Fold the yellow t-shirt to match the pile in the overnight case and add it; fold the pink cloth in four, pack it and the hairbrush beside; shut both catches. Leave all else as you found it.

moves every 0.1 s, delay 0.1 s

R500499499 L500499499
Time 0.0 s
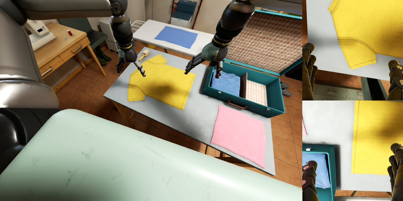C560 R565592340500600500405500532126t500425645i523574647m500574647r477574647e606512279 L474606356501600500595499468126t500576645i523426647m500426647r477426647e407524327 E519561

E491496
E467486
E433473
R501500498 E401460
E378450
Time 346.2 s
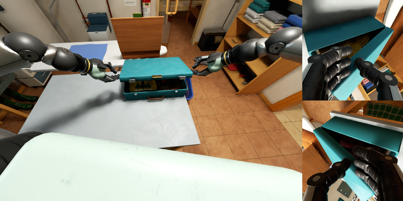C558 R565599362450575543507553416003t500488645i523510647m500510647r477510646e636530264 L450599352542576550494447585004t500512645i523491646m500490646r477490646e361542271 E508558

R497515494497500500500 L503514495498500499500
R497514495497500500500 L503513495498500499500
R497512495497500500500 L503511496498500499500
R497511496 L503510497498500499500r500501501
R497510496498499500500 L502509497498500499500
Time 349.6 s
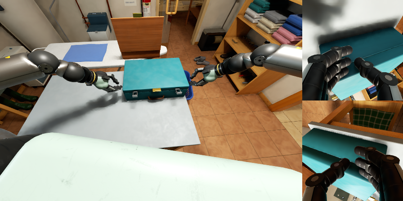C558 R567616358450580535507544410009t500486645i523512647m500513647r477519648e635535267 L449616349543580542493456590004t500512645i523491646m500490646r477486649e361546271 E508558

R501492496502502497500t500495500i500505500m500505500r500500499 L501491503497499502500
R500490495502502497500t500497500i500503500m500503500r500500499 L502488503497499503500t500500499
R498487494502502496500t500495500i500505500m500505500r500504499 L502486503497498503500r500501500
R497486494502502496500t500498500i500502500m500502500r500502500 L504486503496498503500
R497486494502502497500t500495500i500505500m500505500r500505500 L505486503496499503500
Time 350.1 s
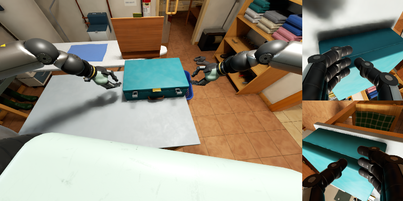C558 R567611356456581539507546412019t500481645i523518647m500518647r477518647e636532264 L449611350539584538493461592004t500512645i523491646m500490646r477489647e363541276 E508558

R497487494502502497500t500497500i500502500m500502500r500502500 L505487504497499503500
R497487494502502496500t500495500i500505500m500505500r500505500 L505489504497498503500
R496488494502502496500t500498500i500502500m500502500r500502500 L505491504496498503500
R495490495502501496500t500495500i500505500m500505500r500505500 L506494504496499503500
R495492495502501497500t500498500i500502500m500502500r500502500 L506497505497499503500t500501500i500498500m500499500r500499500
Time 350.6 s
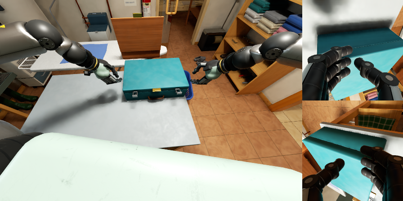C558 R565604354463582544507549413029t500476645i523523647m500523647r477523647e636529263 L452605352534588533492467594004t500512645i523491646m500490646r477490647e368534285 E508558

R495493495501502497500t500495500i500505500m500505500r500505500 L506498505496499504500
R495494495501503497500t500498500i500502500m500502500r500502500 L507499506496499504500e518484520
R494494495502502497500t500495500i500505500m500505500r500505500 L509499507497499504500m500499500r500499500
R493494495502502496500t500498500i500502500m500502500r500502500 L510499507497500504500t500502500i500499500m500499500r500498500
R492494495501502496500t500495500i500505500m500504500r500504500 L511499507496500504500i500499500m500499500
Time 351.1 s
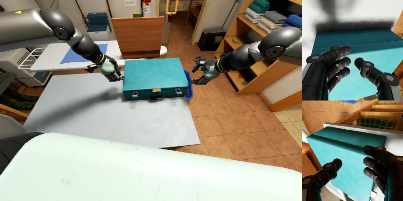C558 R562601351470583547507552415038t500471645i523527647m500528647r477528647e635526264 L456604356527592527493474596006t500513645i523489646m500489647r477489647e376527294 E508558

R490494494501502497500t500498500i500502500m500501500r500501500e492489508 L513499508496499505500i500498500m500498500r500498500
R491495495502502497500t500495500i500504500m500504500r500504500e492489507 L514499509496499505500
R490495494502502497500t500498500i500501500m500502500r500502500 L515499510496499504500t500502500i500498500m500498500r500499500
R489495494501502497500t500495500i500505500m500505500r500505500 L515499510497499504500r500499500
R488495494501502497500t500498500i500502500m500502500r500502500 L515498510497499504500i500498500m500498500r500498500
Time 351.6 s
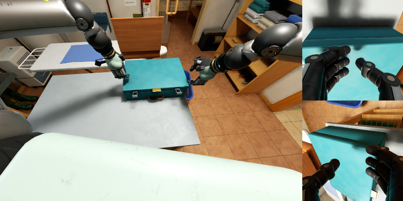C558 R558599349477583551507553416047t500467645i523532647m500532647r477532647e631521267 L463604361519596520494481598010t500515645i523487646m500487647r477487647e389521305 E508558

R488496494501503496500t500495500i500505500m500505500r500505500 L516499511497499504500m500499500
R487496494502503496500t500498500i500502500m500502500r500502500 L518500512496499504500t500502500m500498500
R486496494502502497500t500495500i500505500m500505500r500505500 L519500512496499504500i500499500m500499500
R486496494501502497500t500498500i500502500m500502500r500502500 L519499513497499504500i500498500m500498500r500498500
R485496494501502497500t500495500i500505500m500505500r500505500 L520499513497500504500m500499500
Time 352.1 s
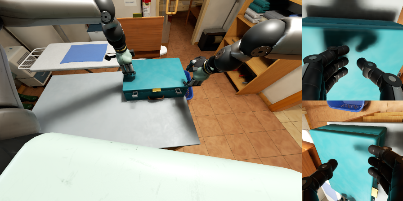C558 R551597346485583554506555417055t500463645i523536647m500536647r477536647e625515273 L472604367511598513493487599014t500517645i523485646m500485647r477485647e406518315 E508558

R485497494502502497500t500497500i500502500m500502500r500502500 L520499513497500504500t500502500i500498500m500498500
R484498494502502497500t500494500i500505500m500505500r500505500 L521500514496499505500m500499500
R484498494501502497500t500497500i500502500m500502500r500502500 L521500514497499504500i500499500m500499500r500499500
R486498495501502497500t500495500i500505500m500505500r500505500 L520500512497499503500m500499500e542497507
R488499496501501497500t500498500i500502500m500502500r500502500 L515499509498499503500t500501500i500499500r500499500e536496504
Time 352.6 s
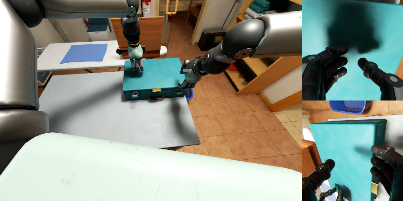C558 R543596344491582556506557418066t500458645i523541647m500541647r477541647e614509281 L483605375503600506493494600018t500519645i523483646m500483647r477483647e427517322 E508558

R491499496501501498500t500495500i500505500m500505500r500505500 L511498507499500502500e528499503
R495498497t500492500i500507500m500507500r500507500 L506499504499500501500
R498499498i500507500m500507500r500507500
R499499499 L500499499
hold
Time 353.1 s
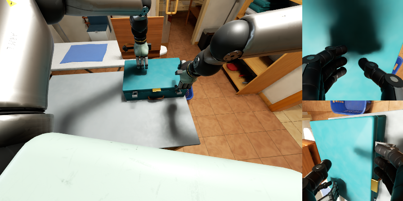C558 R539595343495582557506558419080t500451645i523548647m500548647r477548647e608507284 L489605379500600503492497600019t500520645i523482647m500482647r477482647e439516323 E508558

hold
hold
hold
R499499499 L499500499
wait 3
L499500499
L499503499
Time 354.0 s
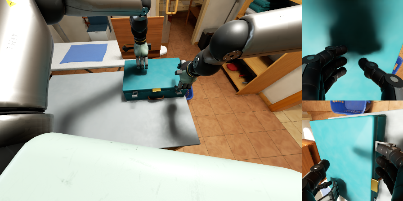C558 R539595343495582557506558419084t500448645i523550647m500550647r477550647e608507284 L488605379500600503492497600019t500520645i523482647m500482647r477482647e438516323 E508558

L500505499
L500505498
L500504498
hold
L499501499
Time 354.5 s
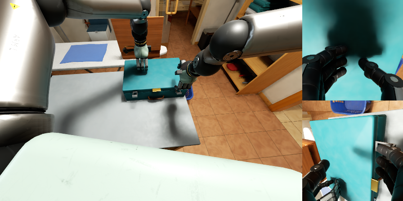C558 R539595343495582557506558418084t500448645i523550647m500550647r477550647e608506284 L488608379500600503492497600019t500520645i523482647m500482647r477482647e438517323 E508558

L499501499
L499502499
L500502499
L500502499
L500501498
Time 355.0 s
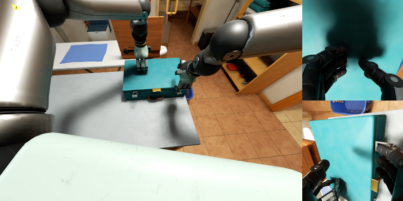C558 R539595343495582557506558419084t500448645i523550647m500550647r477550647e608507284 L488609379500600503492497600019t500520645i523482647m500482647r477482647e438518324 E508558

L500501498
L500502499
L499502499
L499501499
L499502499
